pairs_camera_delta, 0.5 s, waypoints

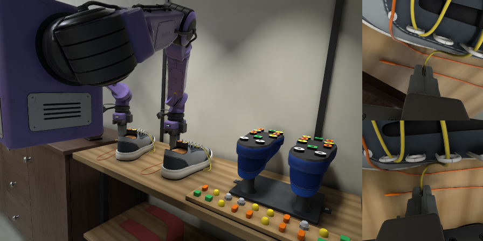R -28 119 911, -5 98 18, -51 13 -85, 4. L -276 82 1044, -4 98 18, -19 17 -97, 4. Base. Camera 1124, 5 -98 -17

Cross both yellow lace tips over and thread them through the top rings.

R: position x=+23 y=-90 z=-44 rotation rx=+3.4 ry=-60.3 rz=-18.0 grip=-4 | L: position x=+31 y=-90 z=-35 rotation rx=+5.6 ry=-60.7 rz=-17.2 grip=-4
